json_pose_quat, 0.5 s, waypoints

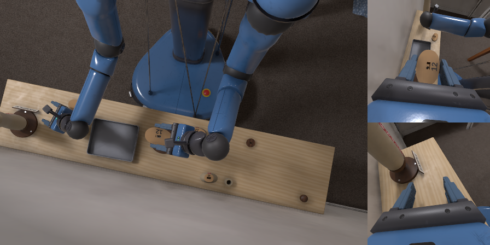R 391 -458 71, -18 -74 -65, -97 23 0, 68. L 401 -1 334, 0 -77 -64, -100 0 0, 54. Base. Camera 431 88 1389, -8 -2 -100, -21 98 0
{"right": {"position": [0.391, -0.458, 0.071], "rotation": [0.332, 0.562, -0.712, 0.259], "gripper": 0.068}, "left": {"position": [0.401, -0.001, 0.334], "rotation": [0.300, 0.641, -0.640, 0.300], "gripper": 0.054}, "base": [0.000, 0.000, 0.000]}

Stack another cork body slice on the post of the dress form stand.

{"right": {"position": [0.347, -0.375, 0.073], "rotation": [0.331, 0.562, -0.712, 0.260]}, "left": {"position": [0.400, -0.001, 0.286], "gripper": 0.036}}
